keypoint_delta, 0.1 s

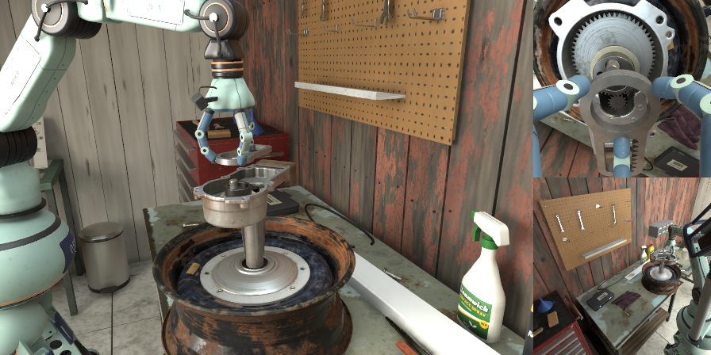R -74 190 772, 0 100 0, -51 0 86, 69, tips 0 -41 146, 33 20 146, -42 24 146. Base. Camera 610, -1 30 95, 100 3 0

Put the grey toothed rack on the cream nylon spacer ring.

R505516492497500513507500485t500531488i463478480m541476483 B500500500
